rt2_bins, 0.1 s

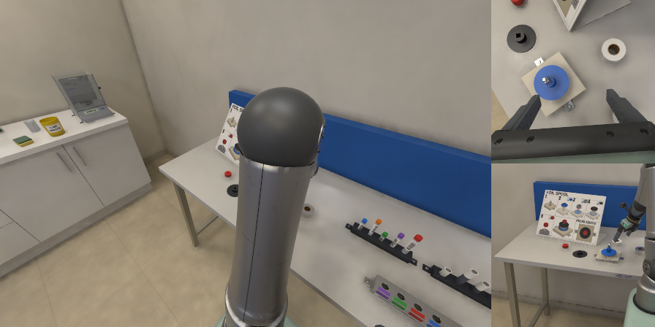R 224 -408 121, 38 -22 -90, -50 -86 -1, 101. Base. Camera -12 84 668, 51 -60 -61, -76 -65 0

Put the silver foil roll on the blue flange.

0 109 121 126 129 131 114 11 128 128 128
